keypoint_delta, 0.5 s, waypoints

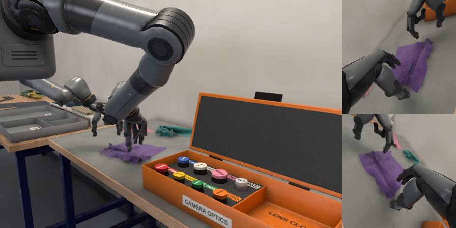R -137 317 956, 0 100 1, 26 -1 97, 62, tips 17 8 124, 27 86 125, 6 86 125, -13 40 67. L -270 316 1100, 2 100 1, -98 2 -21, 80, tips 17 1 123, 28 -95 125, 6 -95 124, -13 -41 67. Camera 397, 0 21 98, 100 0 0

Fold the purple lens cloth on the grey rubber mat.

R500495500501500504499500496t500500500i500499500m500500500r500500500 L500495500504500500495500498t500500500i500500500m500500500r500500500
